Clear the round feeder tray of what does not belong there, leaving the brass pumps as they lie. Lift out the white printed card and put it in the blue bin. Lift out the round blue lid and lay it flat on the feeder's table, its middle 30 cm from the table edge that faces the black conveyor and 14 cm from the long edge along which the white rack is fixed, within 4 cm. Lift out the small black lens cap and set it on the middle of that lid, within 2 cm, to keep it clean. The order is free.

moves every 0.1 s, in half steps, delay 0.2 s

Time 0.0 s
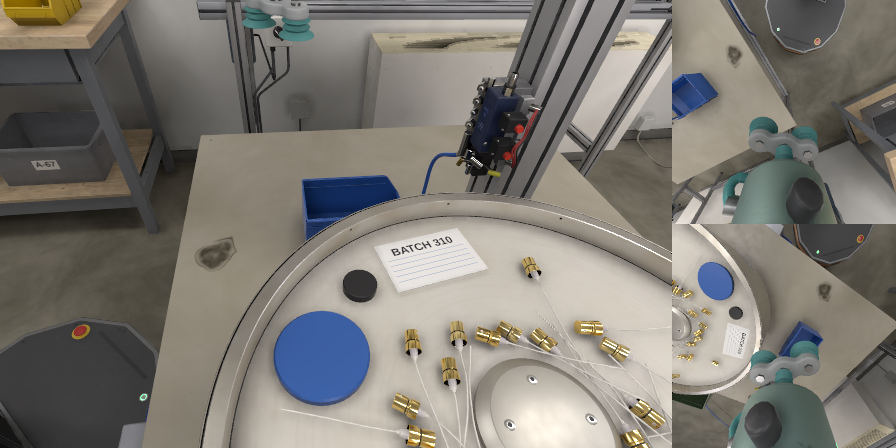C544 R487528350500600499420500560040e411454338 L405533424500600500420500560040e330463418

hold
R512512494500498500500 L500500500
R532534489500496500500
R550556483500496500500
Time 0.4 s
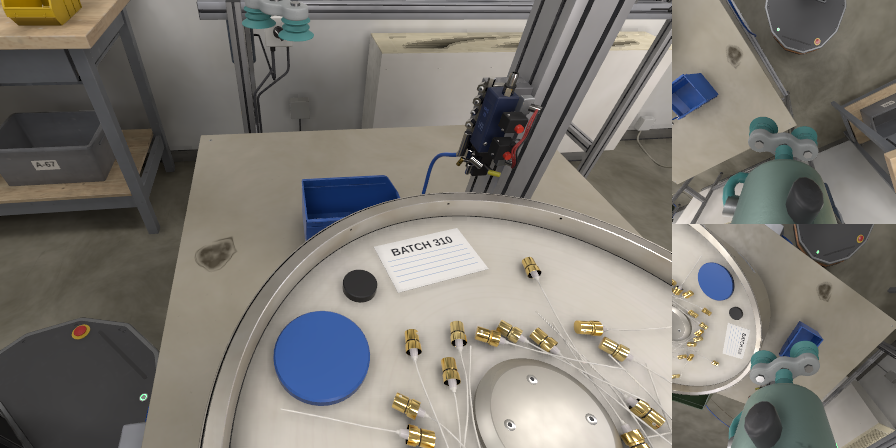C544 R488528349500600499420500560040e412455339 L405533424500600500420500560040e330463418

R563568475500494500500
R571574471500492500500
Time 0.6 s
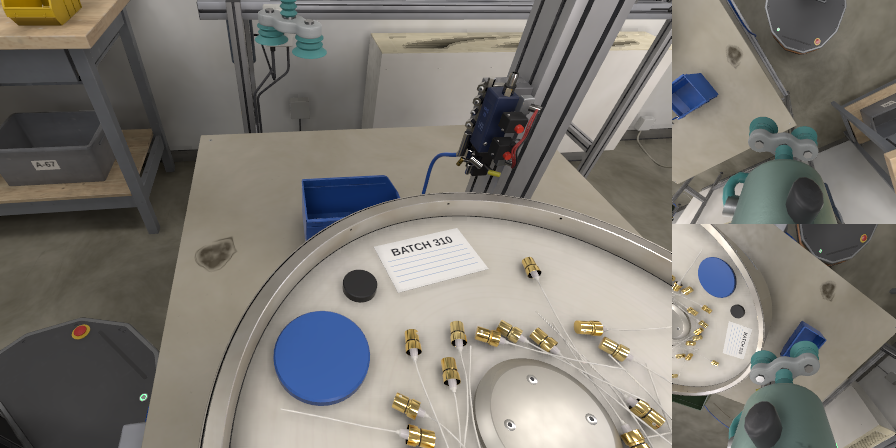C544 R493534348500600499419500558040e418457340 L405533424500600500420500560040e330463418

R571574473500492498500
R569574473500494498500
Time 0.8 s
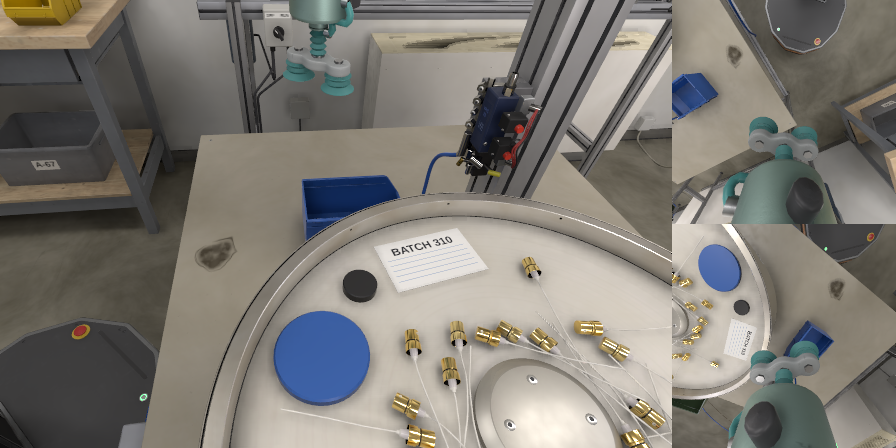C544 R501542344499600499417499556040e427461340 L406533424500600500420500560040e330463418

R569574473500494498500
R569574471502492498500
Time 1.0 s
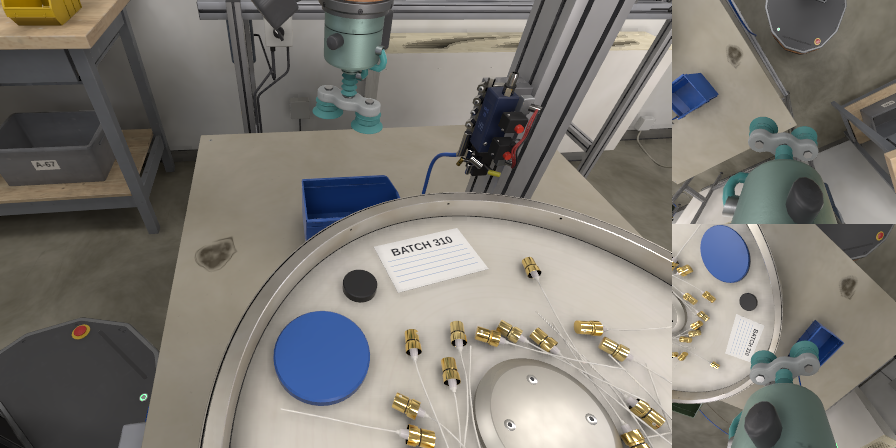C544 R508550341499600499416500554040e436466340 L405533424500600500420500560040e330463418

R569574471502492498500
R571574473500494498500
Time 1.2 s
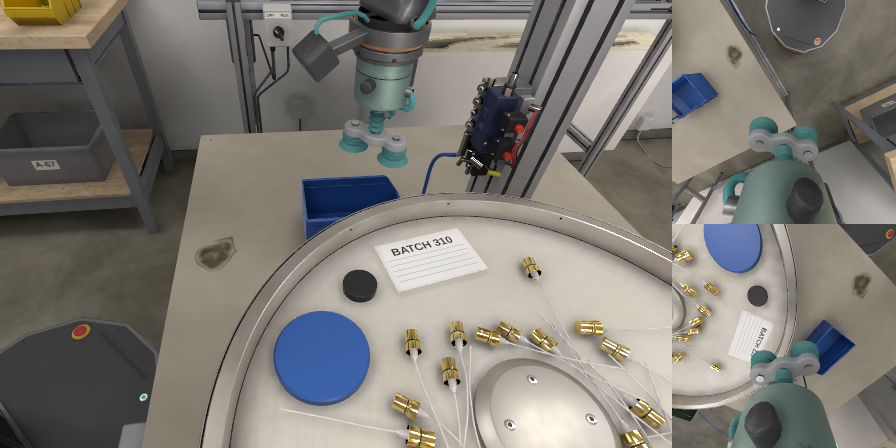C544 R516559338499600500414499551040e445472339 L405533424500600500420500560040e330463418

R569574473500494498500
R560564477500494498500
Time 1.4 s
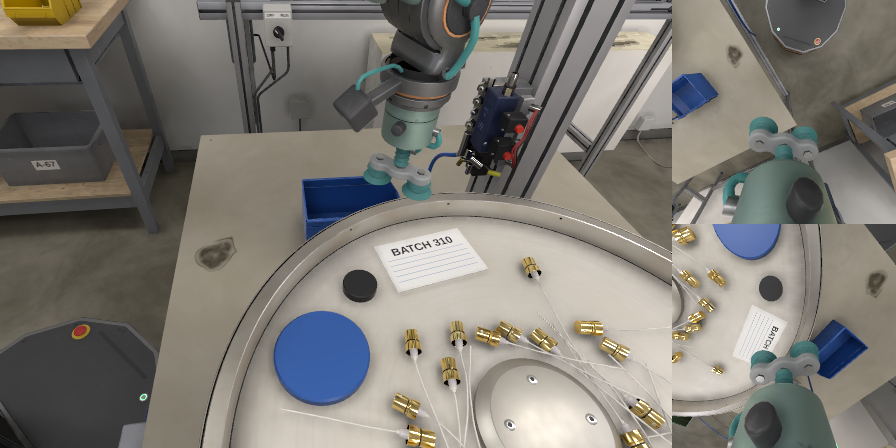C544 R524567335499600500413499549040e453479337 L405533424500600500420500560040e330463418

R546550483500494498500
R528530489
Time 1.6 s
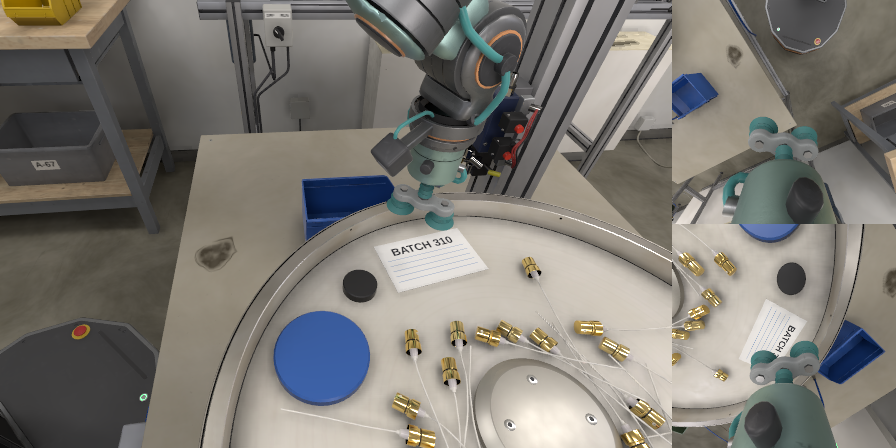C544 R531574333499600500412499547040e460487334 L406533424500600500420500560040e330463418

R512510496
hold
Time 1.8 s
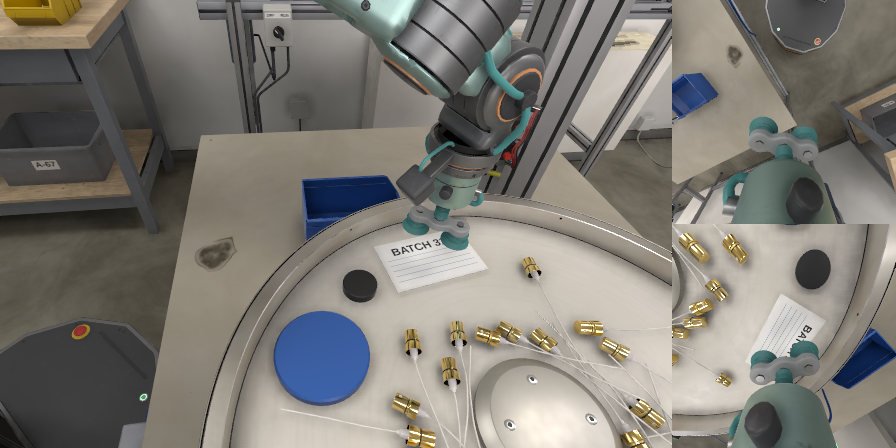C544 R534578331499600500411499546040e463491333 L406533424500600500420500560040e330463418

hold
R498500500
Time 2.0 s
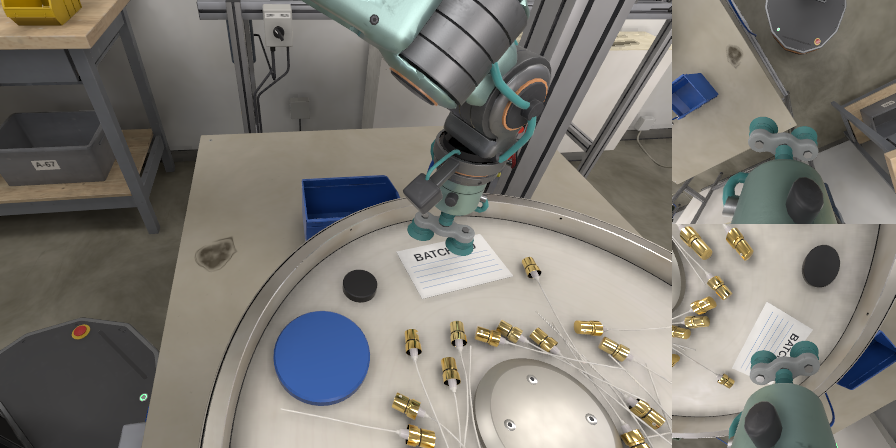C544 R534578331500600500411500546040e463491333 L405533424500600500420500560040e330463418

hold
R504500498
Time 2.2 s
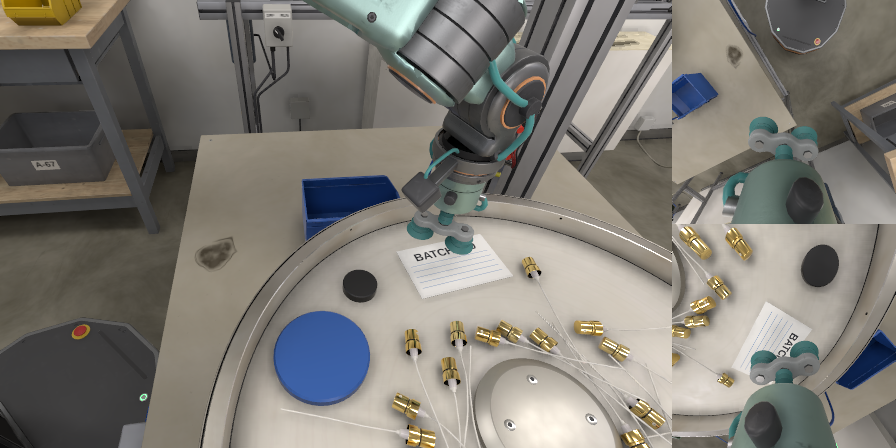C544 R534578331500600500411500546040e463491333 L405533424500600500420500560040e330463418

R518504496
R530512495500502500500
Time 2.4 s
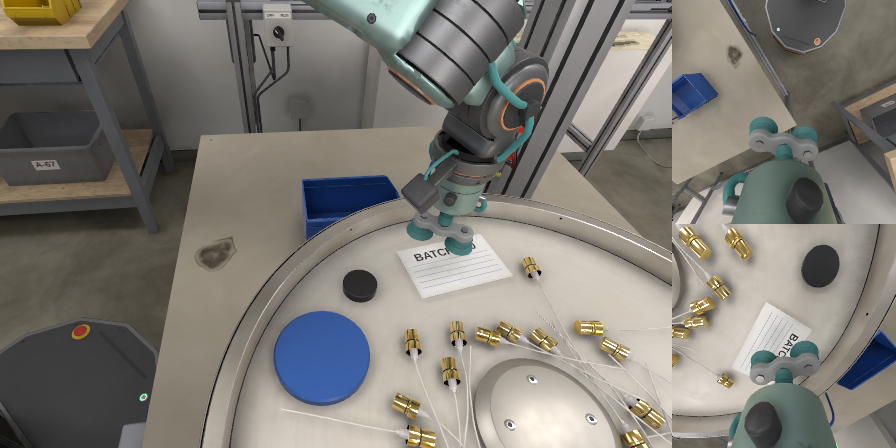C544 R535578331500600500411500546040e464491333 L406533424500600500420500560040e330463418

R532522497
R524530496500502500500
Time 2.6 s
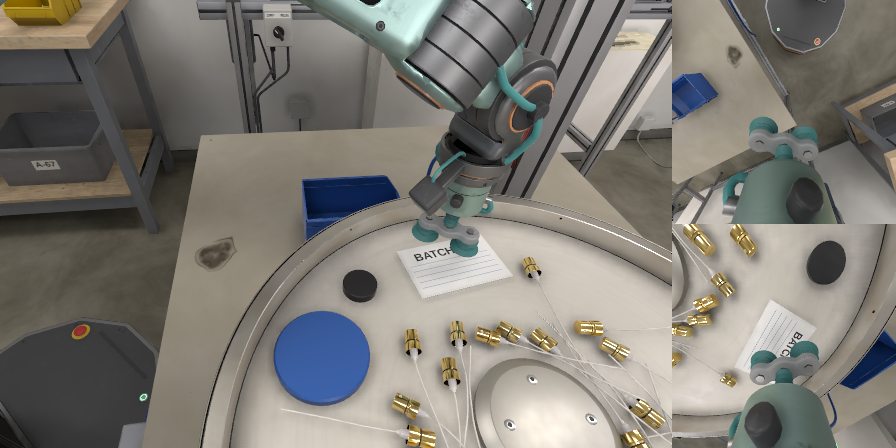C544 R538580331500600500411500546040e466495331 L405533424500600500420500560040e330463418

R512536498
R502536500
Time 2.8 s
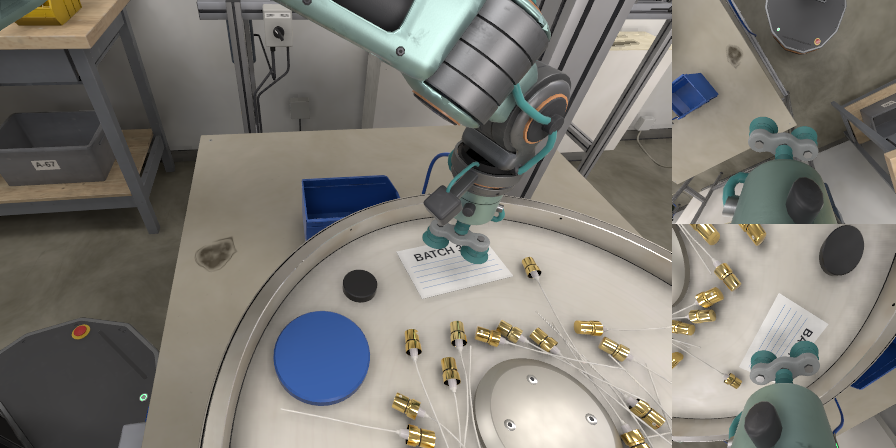C544 R541583330499600500412500547040e468499329 L406533424500600500420500560040e330463418

R498532500
R498522500
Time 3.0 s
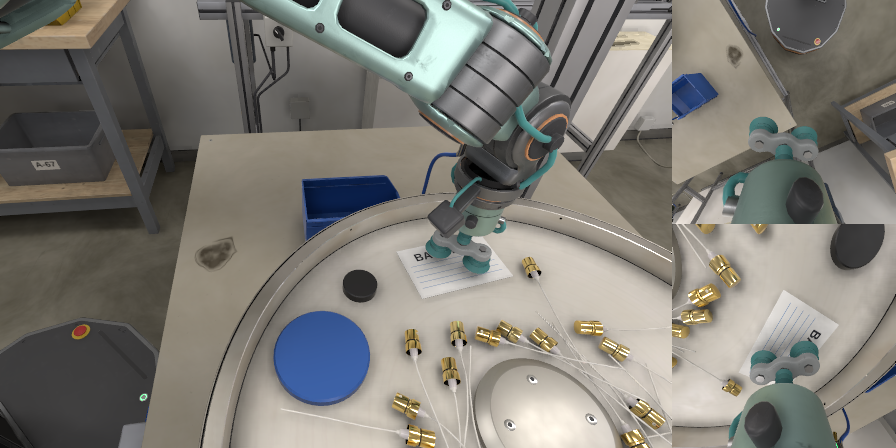C544 R541587330499600500412500547040e469501330 L406533424500600500420500560040e330463418

hold
R500502500
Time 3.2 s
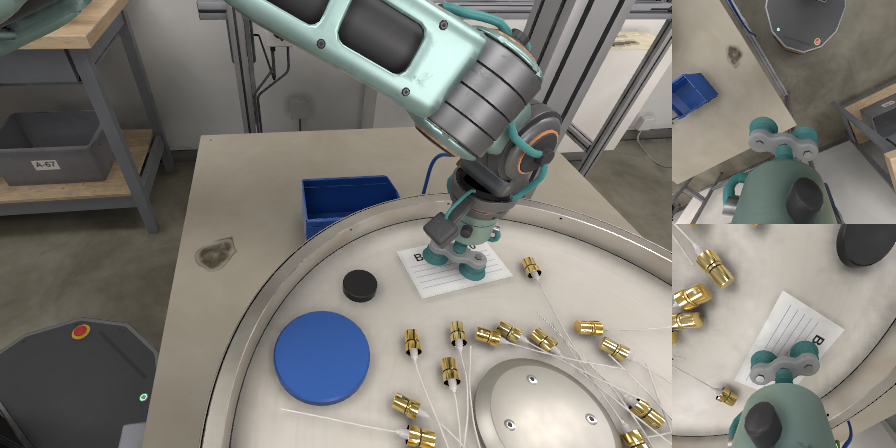C544 R541590330500600500412500547040e470502330 L405533424500600500420500560040e330463418

R500500500500502500460
hold
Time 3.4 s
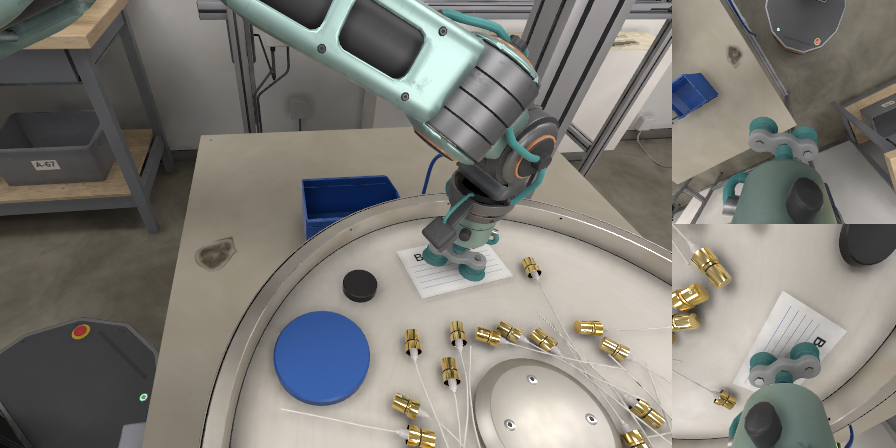C544 R541590330500600500412500547040e470503330 L405533424500600500420500560040e330463418

R500502500
hold
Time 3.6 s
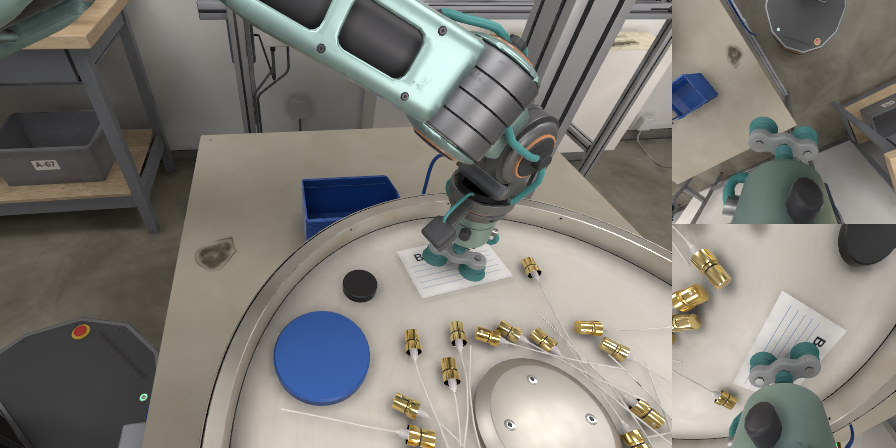C544 R541590330500600500412500547040e470503330 L405533424500600500420500560040e330463418

hold
hold
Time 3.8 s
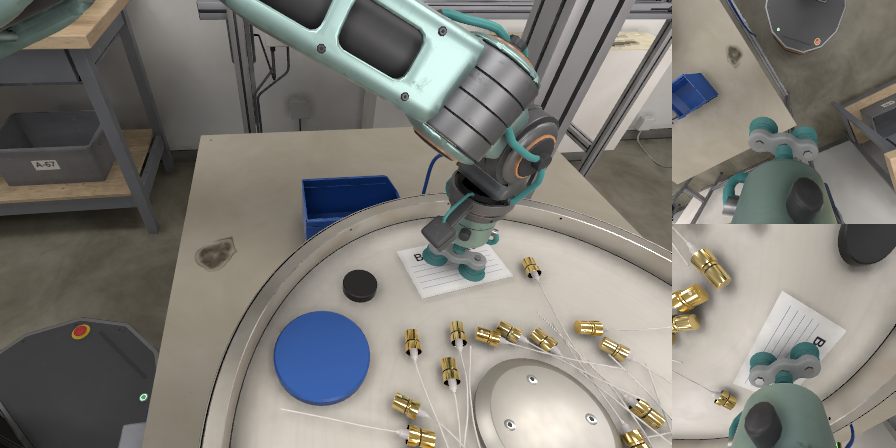C544 R541590330500600500412500548000e470503330 L405533424500600500420500560040e330463418

hold
hold
R500470500
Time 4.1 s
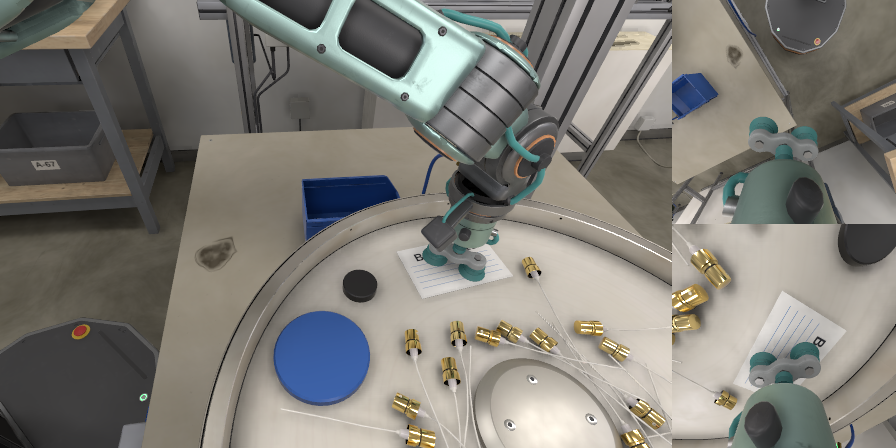C544 R541590330500600500412500548000e470503330 L405533424500600500420500560040e330463418

R498438502
R492424516
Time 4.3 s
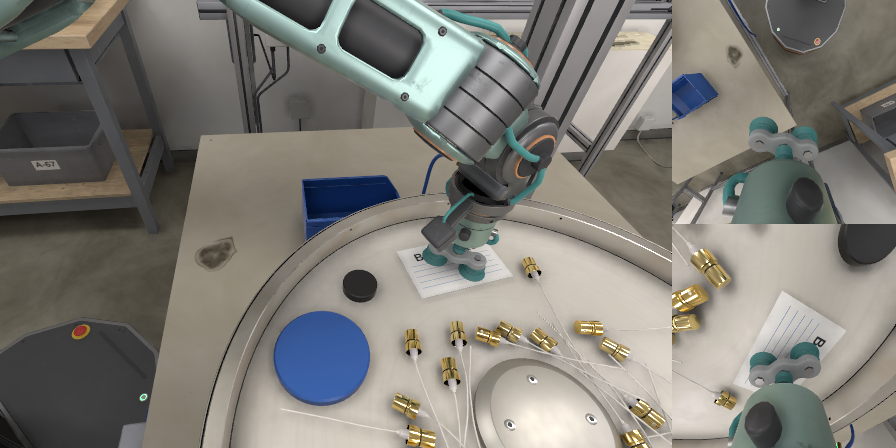C544 R541589330499600500412500548000e469501330 L405533424500600500420500560040e330463418

R483428534500504500500
R473450561500506500500
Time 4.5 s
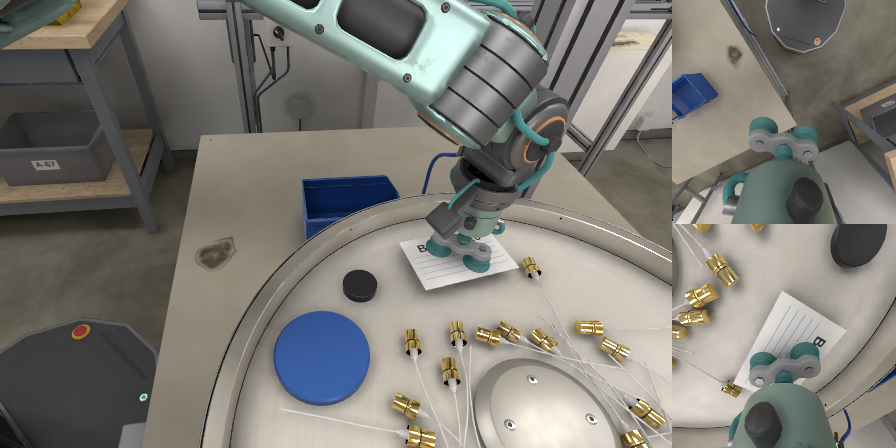C544 R541582330500600500412500548000e467496330 L406533424500600500420500560040e330463418

R464476585500506500500
R460496597500506500500
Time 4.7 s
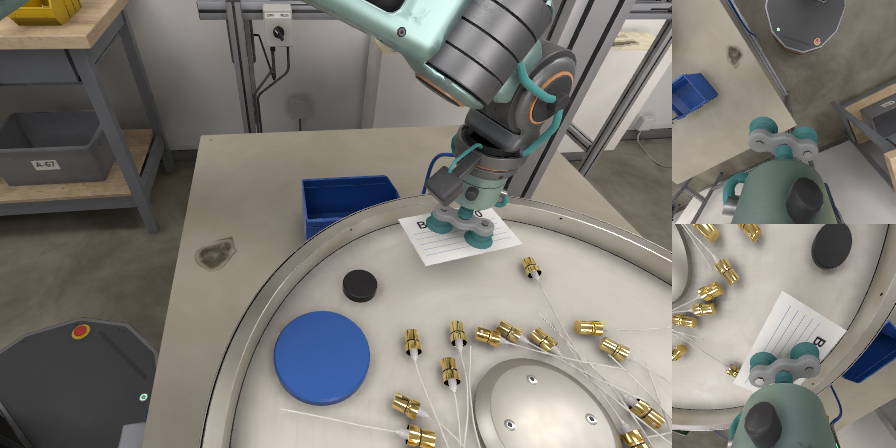C544 R539574335500600500413500549000e464492333 L405533424500600500420500560040e330463418

R458510599500506502500
R458520597500506502500
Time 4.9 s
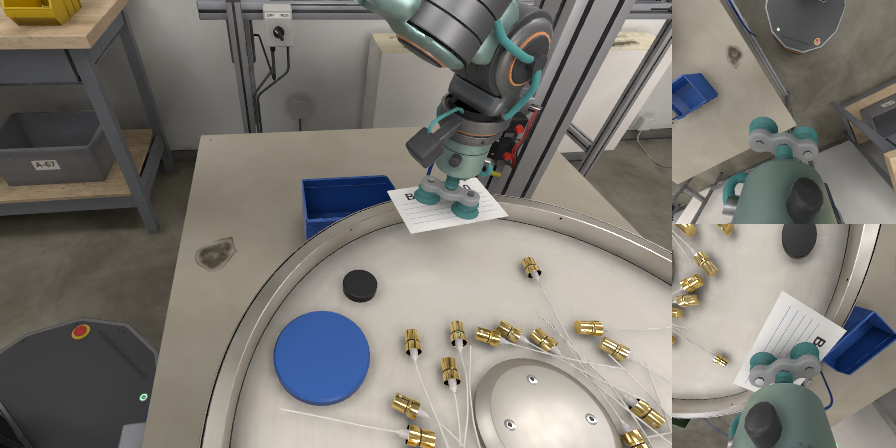C544 R535573345500600500414501551000e460489339 L405533424500600500420500560040e330463418

R458526595502506500500
R458534595502508500500
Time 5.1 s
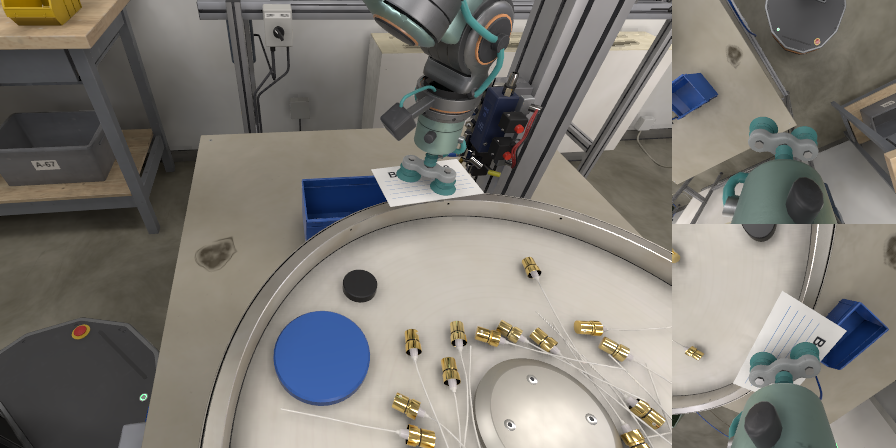C544 R530574356500600499415500553000e458489344 L405533424500600500420500560040e330463418

R458540593500508500500
R460548589500506500500
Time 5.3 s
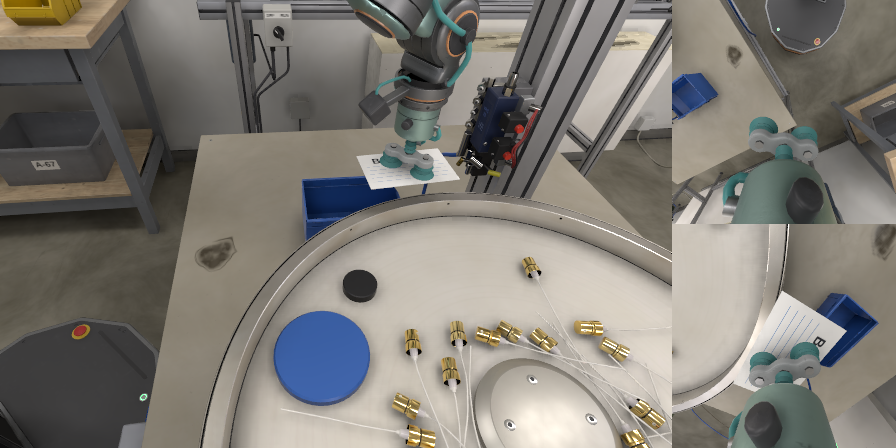C544 R525578367500600500417500555000e456490350 L405533424500600500420500560040e330463418

R464554585502506500500
R468566575502506500500
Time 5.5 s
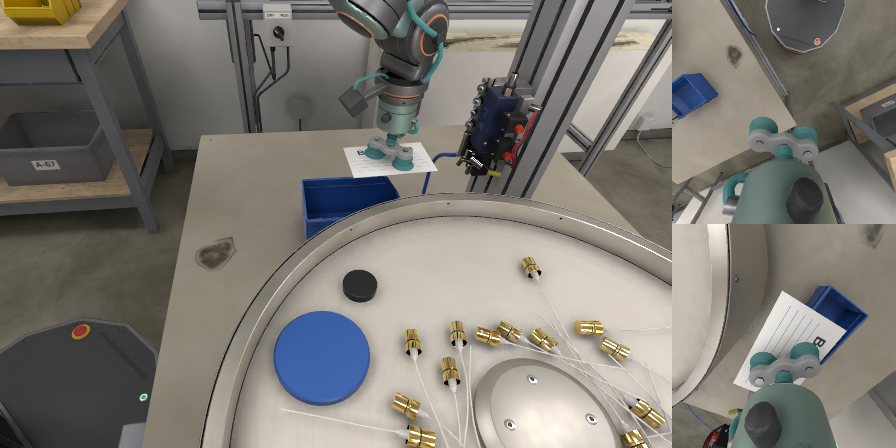C544 R521582377500600499418500558000e455492356 L405533424500600500420500560040e330463418

R471578565500506500500
R477586552
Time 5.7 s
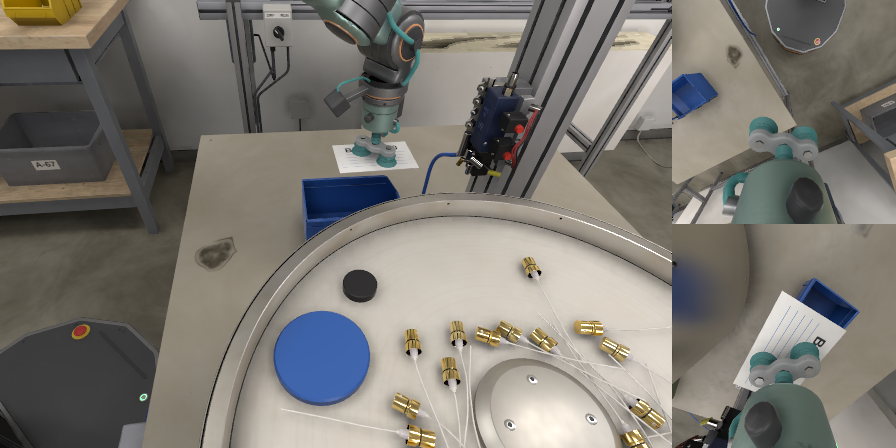C544 R517589386500600500420500560000e454496360 L405533424500600500420500560040e330463418

R483592538502502500500
R492582522
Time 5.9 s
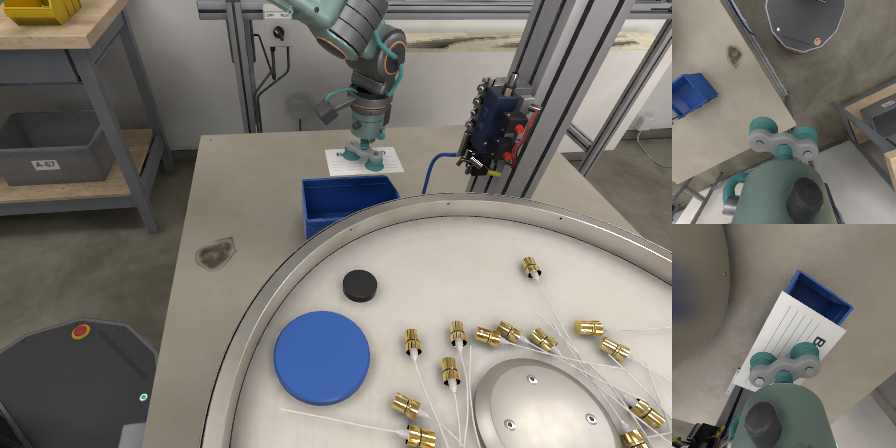C544 R514598393500600499421500561000e455503365 L405533424500600500420500560040e330463418

R498562508
R500534500
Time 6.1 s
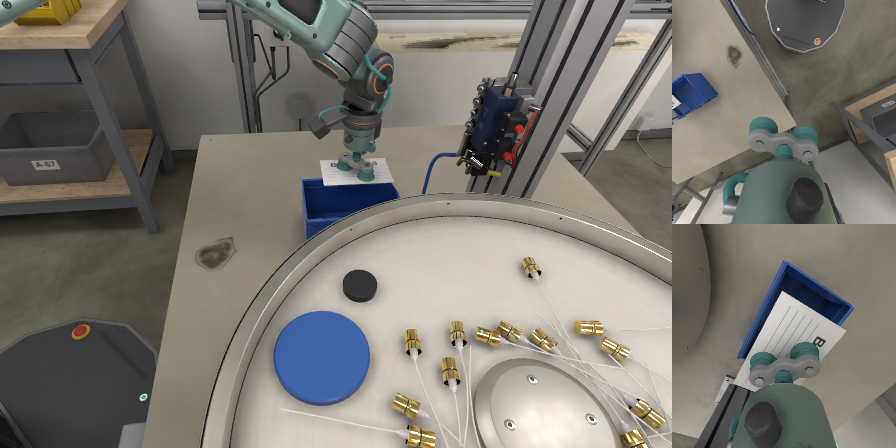C544 R513608396499600500421500562000e456509367 L405533424500600500420500560040e330463418

hold
hold
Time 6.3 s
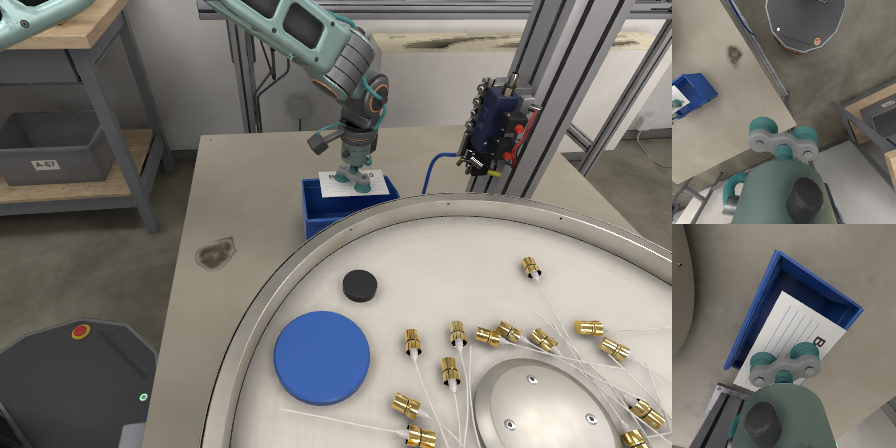C544 R513614397499600500421500562000e457512367 L406533424500600500420500560040e330463418

hold
R496524498
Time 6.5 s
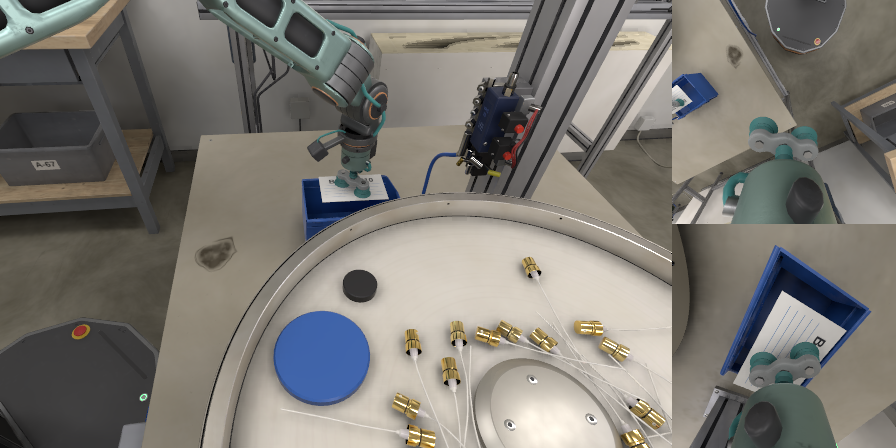C544 R513614397500600500421500562000e457512367 L405533424500600500420500560040e330463418

R494550496
R496568496
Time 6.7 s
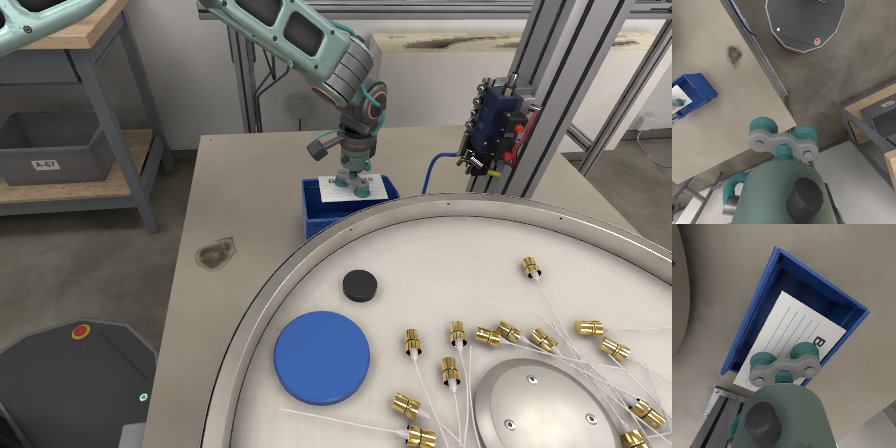C544 R512616397500600500421500562000e458514368 L405533424500600500420500560040e330463418

R500578498
R500578500
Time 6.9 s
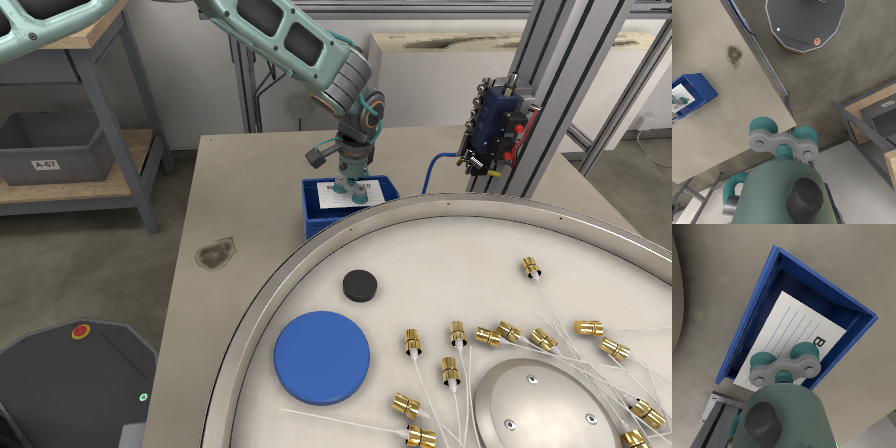C544 R512621396499600500421500562000e459519368 L405533424500600500420500560040e330463418

R500568500
R500556500
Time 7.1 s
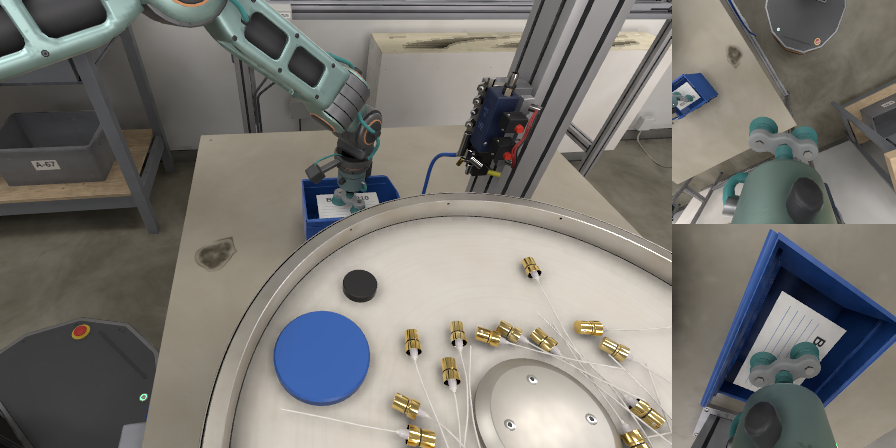C544 R512630396499600500421500562000e460526369 L405533424500600500420500560040e330463418

R500544500
R498532500
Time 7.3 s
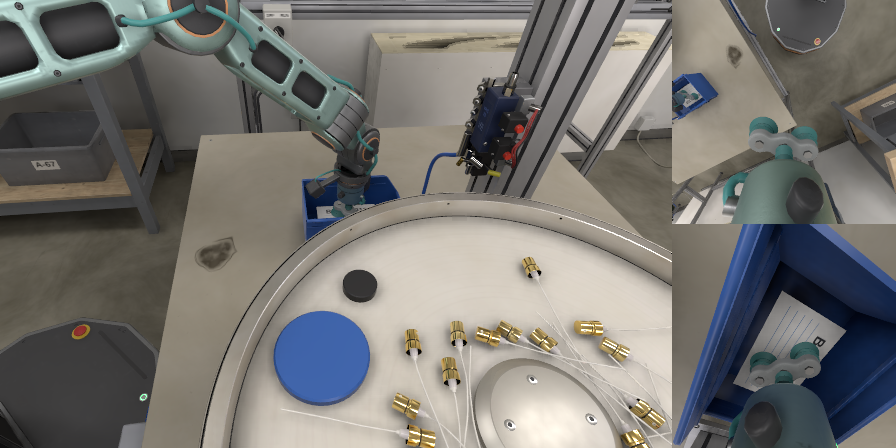C544 R512638396499600500421500562000e461532369 L406533424500600500420500560040e330463418

R498520500
R500510500
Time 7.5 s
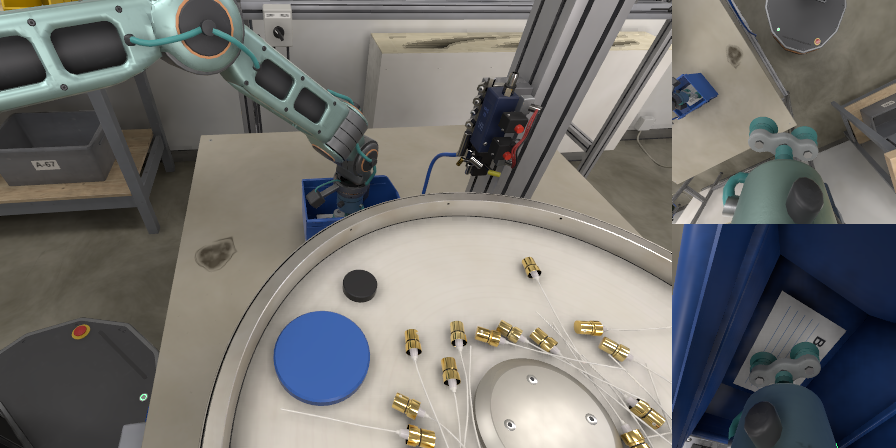C544 R512642396499600500421500562000e461535368 L405533424500600500420500560040e330463418

hold
hold
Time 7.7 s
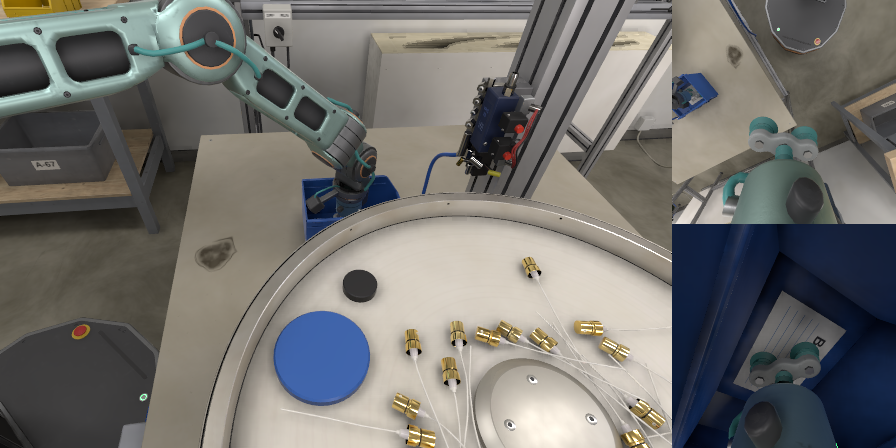C544 R512644396500600500421500562000e461537368 L405533424500600500420500560040e330463418

hold
R500502498500500500530
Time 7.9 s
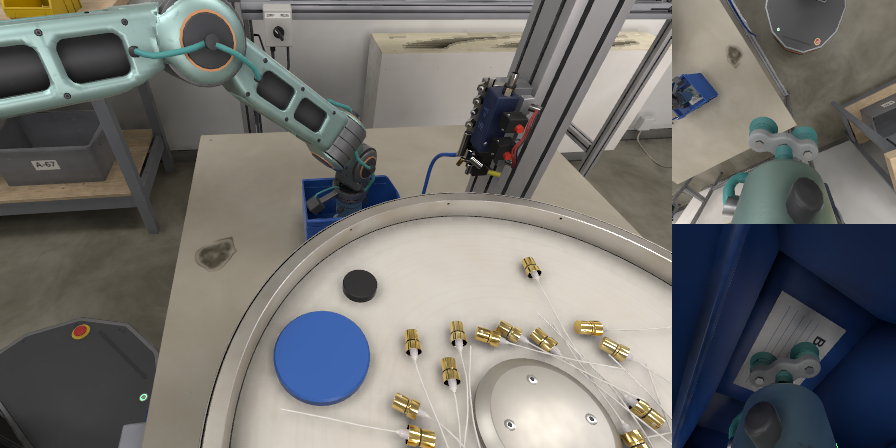C544 R512644396500600500421500562000e461537368 L405533424500600500420500560040e330463418

hold
hold
R500500500
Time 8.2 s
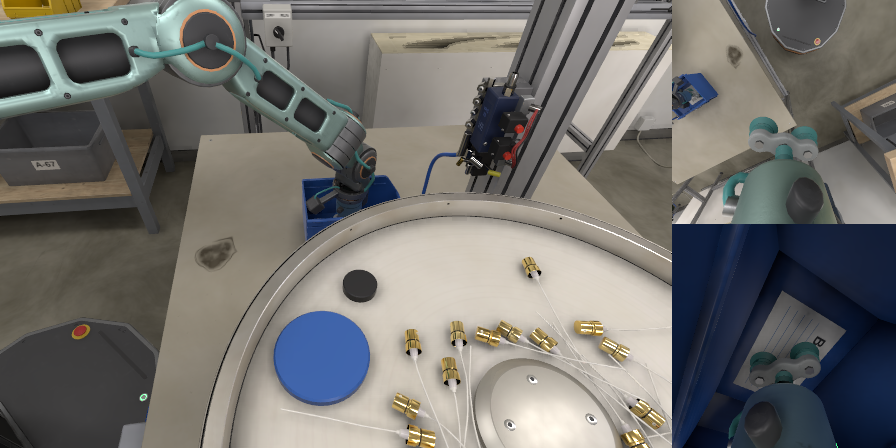C544 R512644396500600500421500562000e461537369 L405533424500600500420500560040e330463418

hold
hold
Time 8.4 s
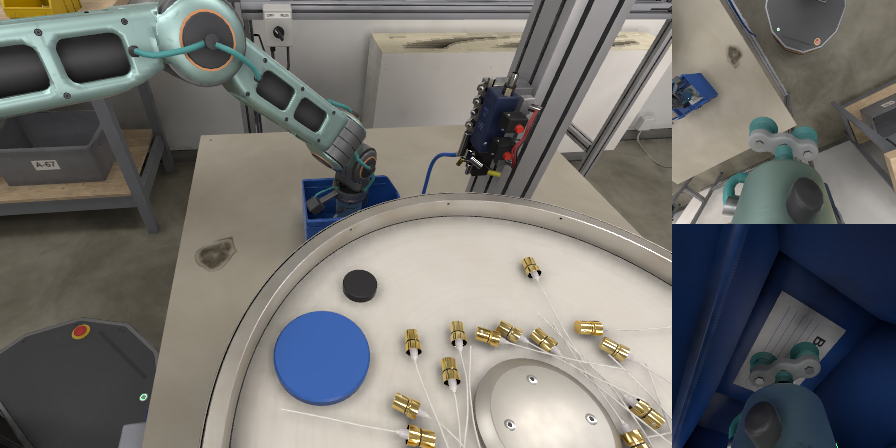C544 R512644396500600500421500562040e461537368 L405533424500600500420500560040e330463418

R500486500
R500460500
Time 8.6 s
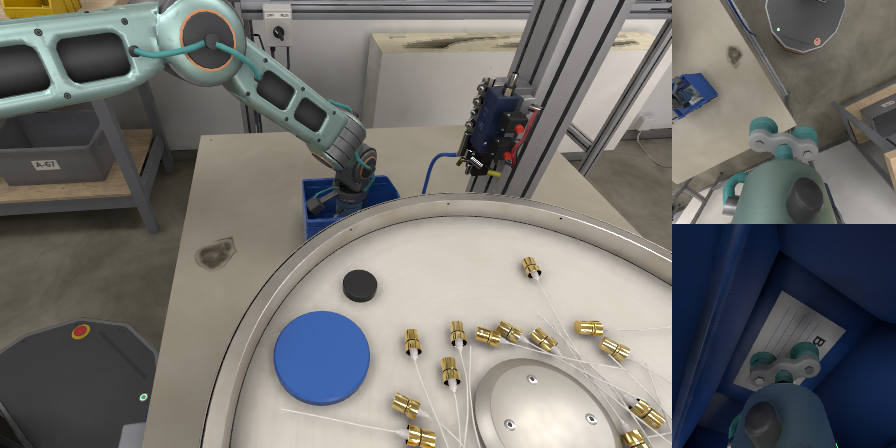C544 R512644396500600500421500562040e461537368 L405533424500600500420500560040e330463418

R498430500
R498404500
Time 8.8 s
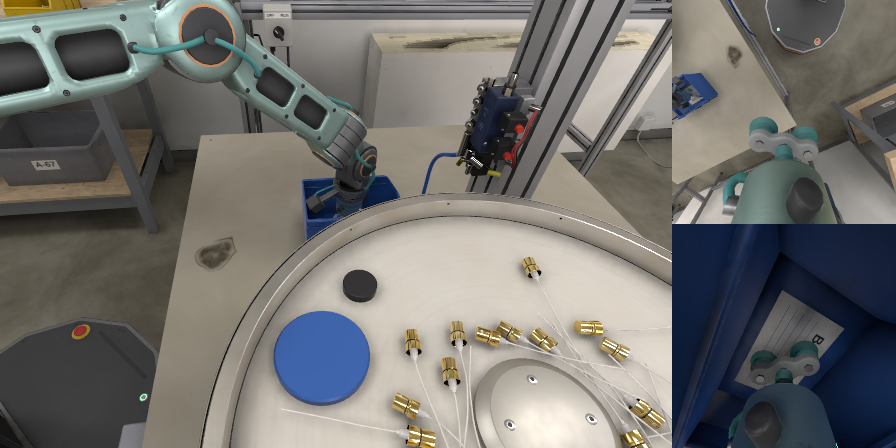C544 R512640396500600500421500562040e461533369 L406533424500600500420500560040e330463418

R498390500
R498388498
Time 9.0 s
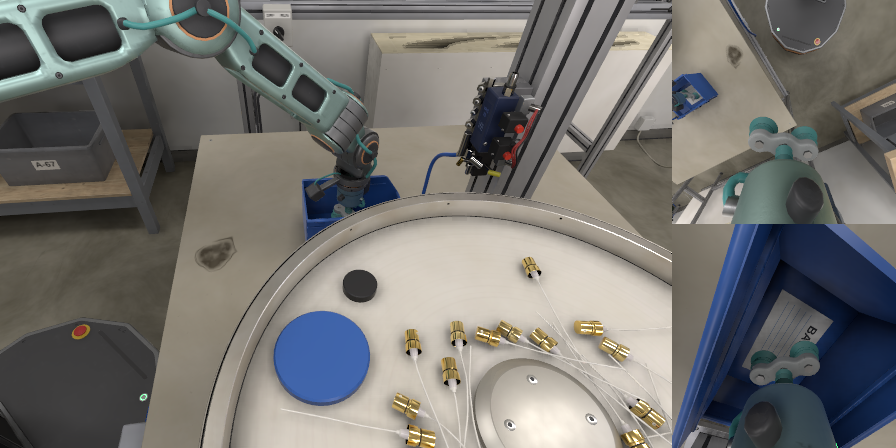C544 R512630396500600500421500562040e460524369 L406533424500600500420500560040e330463418

R498390492
R498390480
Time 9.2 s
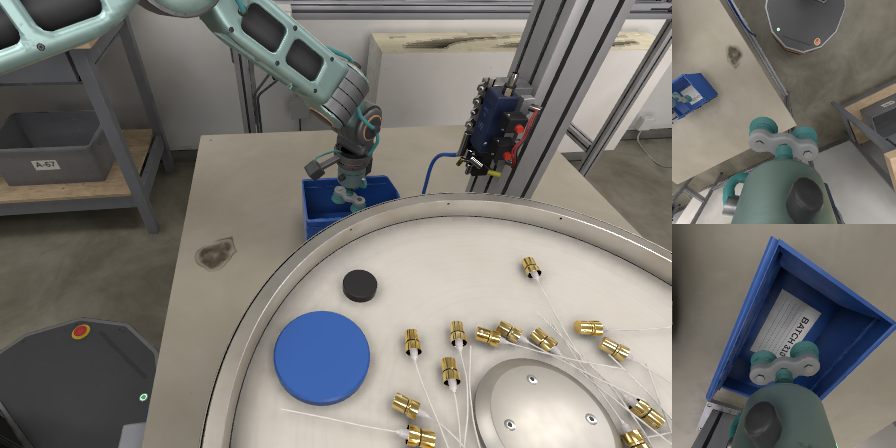C544 R512618396500600501421500562040e458514368 L405533424500600500420500560040e330463418

R497394464e472420481
R495400450e470422475
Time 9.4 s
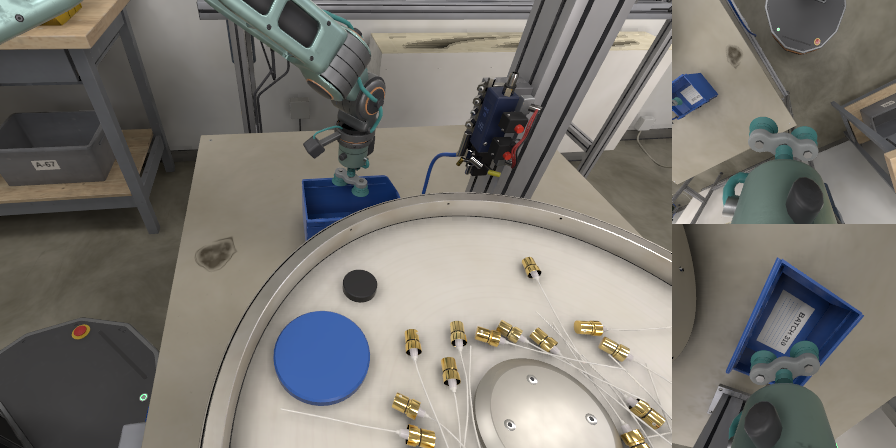C544 R511606394500600501421500562040e455504365 L406533424500600500420500560040e330463418

R491412436e473424465
R492424420
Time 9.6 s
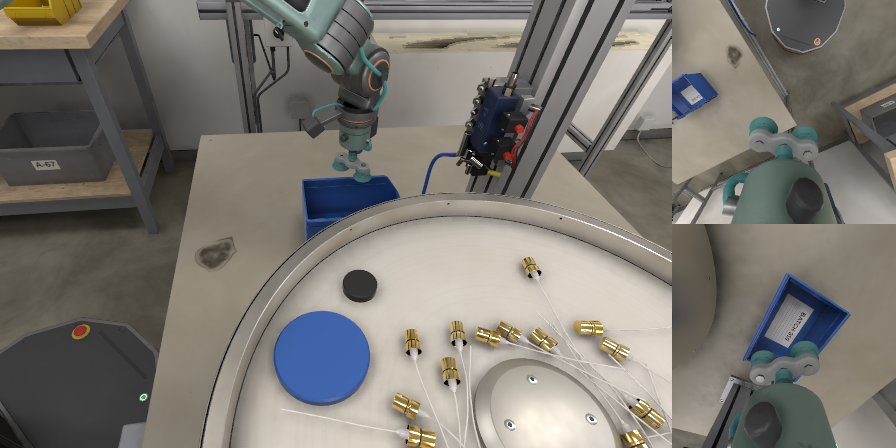C544 R511595389500600501421500562040e452495363 L405533424500600500420500560040e330463418

R492436408
R490448402498498500500
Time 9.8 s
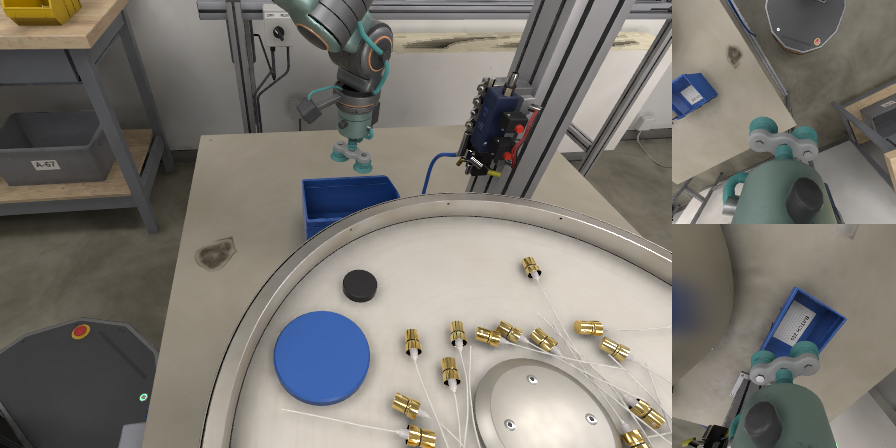C544 R510586380500600501421500562040e449487358 L405533424500600500420500560040e330463418

R488460398
R488468392
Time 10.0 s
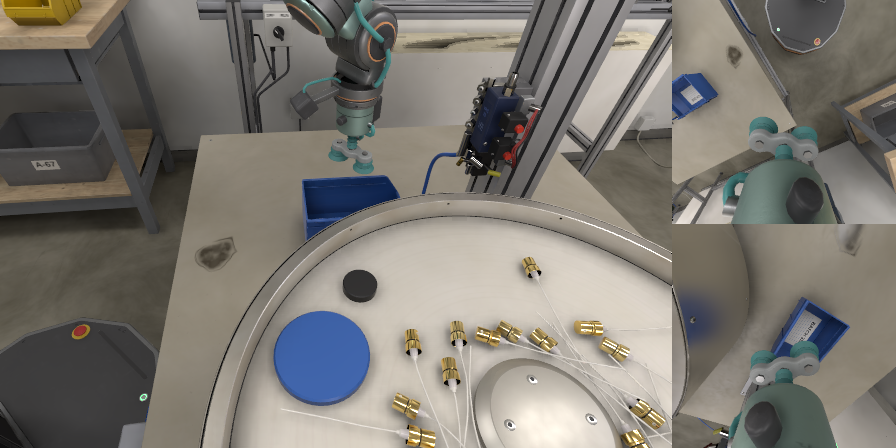C544 R509580370501600501421500561040e446481354 L406533424500600500420500560040e330463418

R488478390
R488484388
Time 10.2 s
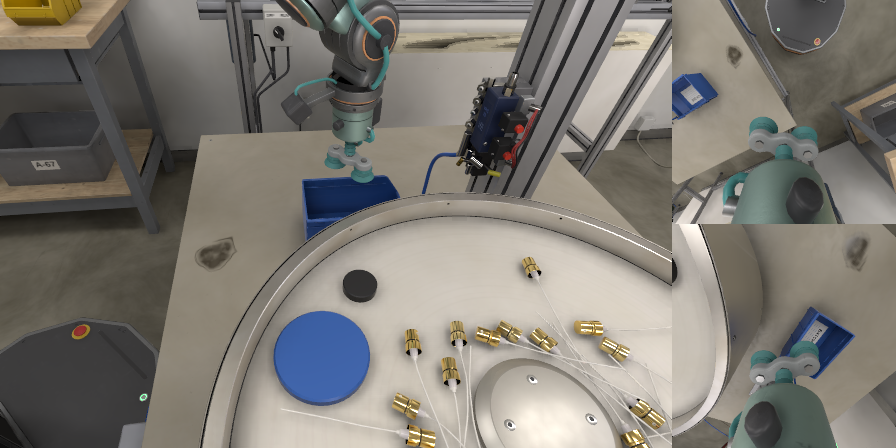C544 R507577358501600501421500561040e444476350 L405533424500600500420500560040e330463418

R488490388
R488494388
